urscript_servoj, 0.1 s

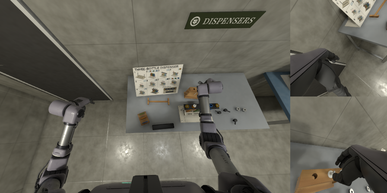R joints 18 21 77 -5 -64 40, 568 -498 196, 4 -4 -100, 76 -64 6, 24, tips 15 28 124, 22 67 125, 5 66 125, -11 40 66, -27 38 59. L joints -6 35 122 29 -88 -2, 394 404 240, -22 22 -95, -92 26 28, 96, tips 15 12 123, 26 -105 124, 5 -106 125, -16 -106 122, -40 -102 103. Torso joints 729. Base. Camera 216 -2 917, 36 -1 -93, -3 -100 0
servoj([0.3142, 0.3583, 1.3469, -0.0942, -1.1105, 0.7038]) # right
rq_move(192) # right
set_thumb([0.015, 0.028, 0.124]) # right
set_index([0.022, 0.067, 0.125]) # right
set_middle([0.005, 0.066, 0.125]) # right
set_ring([-0.011, 0.040, 0.066]) # right
set_little([-0.027, 0.038, 0.059]) # right
servoj([-0.1125, 0.6127, 2.1224, 0.5100, -1.5444, -0.0428]) # left
rq_move(0) # left
set_thumb([0.015, 0.012, 0.123]) # left
set_index([0.026, -0.105, 0.124]) # left
set_middle([0.005, -0.106, 0.125]) # left
set_ring([-0.016, -0.106, 0.122]) # left
set_little([-0.040, -0.102, 0.103]) # left
set_torso([0.729])
set_base([0.000, 0.000, 0.0000])

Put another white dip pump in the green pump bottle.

servoj([0.3127, 0.3550, 1.3352, -0.0987, -1.0969, 0.7071]) # right
rq_move(191) # right
set_little([-0.027, 0.038, 0.060]) # right
servoj([-0.1129, 0.6138, 2.1228, 0.5106, -1.5441, -0.0422]) # left
set_base([0.000, 0.000, -0.0001])
